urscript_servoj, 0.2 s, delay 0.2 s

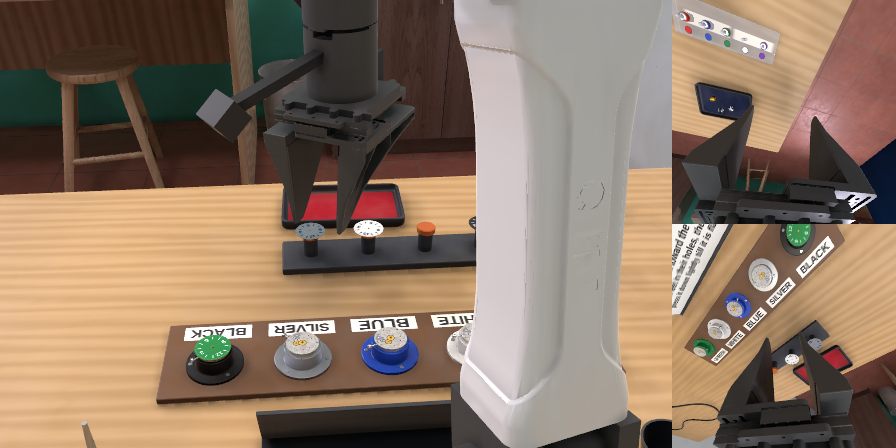R joints 10 13 95 74 91 47, 341 -219 898, -4 -2 -100, 60 80 -4, 38. L joints 0 22 79 77 90 2, 395 296 913, 3 0 -100, -4 100 0, 75. Camera -127 -162 1194, 83 -12 -54, -15 -99 -1
servoj([0.1774, 0.2261, 1.6665, 1.2895, 1.5818, 0.8220]) # right
rq_move(126) # right
servoj([0.0052, 0.3915, 1.3808, 1.3440, 1.5672, 0.0425]) # left
rq_move(0) # left

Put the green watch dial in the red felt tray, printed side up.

servoj([0.2705, 0.1237, 1.8199, 1.2224, 1.5798, 1.1745]) # right
